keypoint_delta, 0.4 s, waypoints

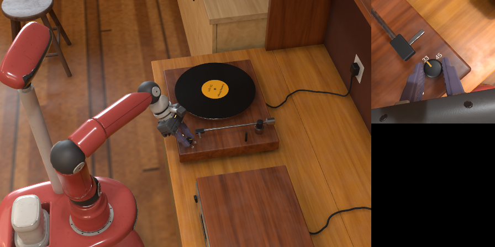R -36 1403 1216, 54 82 -21, -36 0 -93, 27. Camera 1481, -2 74 68, 100 3 0

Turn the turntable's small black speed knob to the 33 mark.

R499499502490501474510501525
